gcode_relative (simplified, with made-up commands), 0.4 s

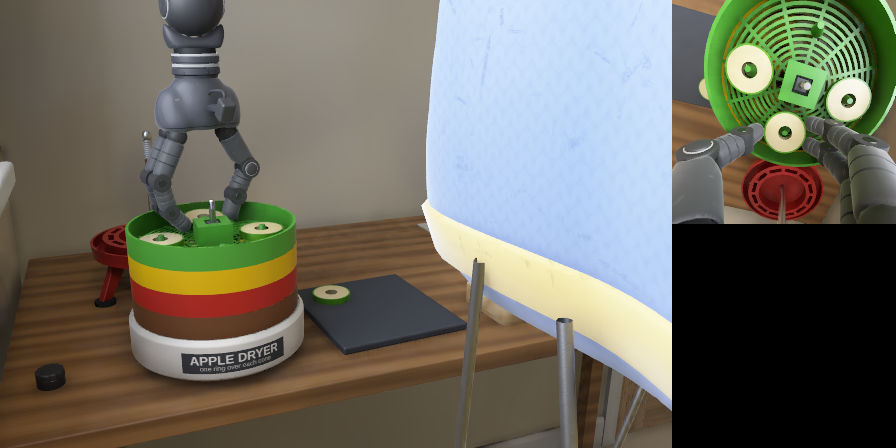R 687 157 170, 0 0 -100, -11 99 0, 52, tips 0 -38 177, 15 37 178, -15 36 178. Base. Camera -141 389 400, 85 -44 -28, -46 -89 0

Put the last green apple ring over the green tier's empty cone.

G91 G1 X0.5 Y-0.7 Z4.6 A0.0 B0.0 C0.0 S54.5
